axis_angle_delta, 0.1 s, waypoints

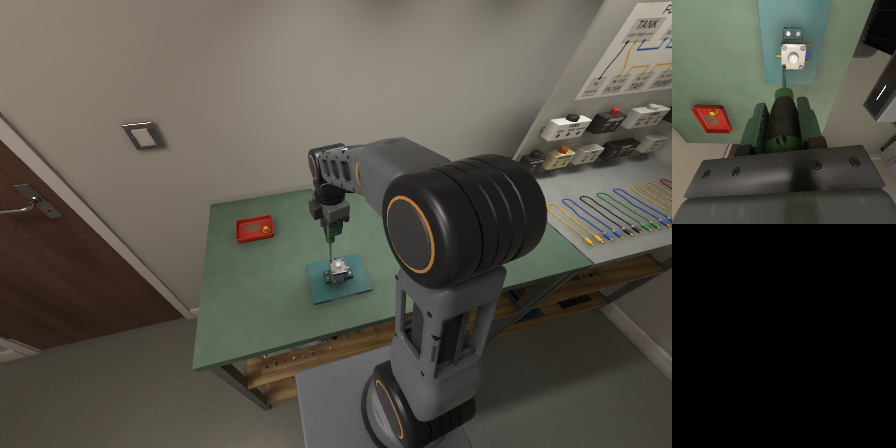R 446 44 232, 0 0 -100, -98 -20 0, 31. Base. Head -15 47. Camera 16 146 715, 66 -18 -73, -26 -97 0

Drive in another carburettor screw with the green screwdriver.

position: -0.2 0.1 -0.4; rotation: 0.00 0.00 -1.00 30.7; gripper: 2.4
base: 0.0 0.0 0.0
head: 0.5 -0.2
